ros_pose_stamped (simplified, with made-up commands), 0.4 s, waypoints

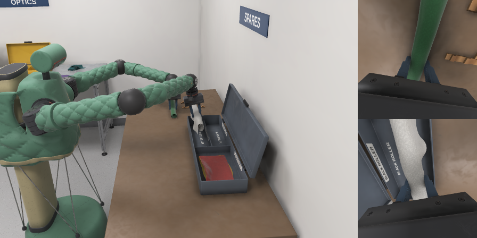R 889 -20 943, 19 1 -98, -98 -4 -19, 34. L 765 396 818, 0 0 -100, 100 -1 0, 34. Base. Camera 703 -1689 1686, 4 91 -42, 100 -6 -2
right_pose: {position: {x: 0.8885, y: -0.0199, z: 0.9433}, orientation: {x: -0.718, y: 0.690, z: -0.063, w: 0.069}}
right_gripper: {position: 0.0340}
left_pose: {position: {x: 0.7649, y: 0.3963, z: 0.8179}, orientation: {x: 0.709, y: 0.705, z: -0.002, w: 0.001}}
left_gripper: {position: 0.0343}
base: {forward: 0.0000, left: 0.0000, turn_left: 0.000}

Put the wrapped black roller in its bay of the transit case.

right_pose: {position: {x: 1.0010, y: -0.0595, z: 0.9299}, orientation: {x: -0.708, y: 0.698, z: -0.075, w: 0.075}}
right_gripper: {position: 0.0242}
left_pose: {position: {x: 0.7649, y: 0.3963, z: 0.8181}, orientation: {x: 0.709, y: 0.705, z: -0.001, w: 0.001}}
left_gripper: {position: 0.0246}
base: {forward: 0.0000, left: 0.0001, turn_left: 0.000}
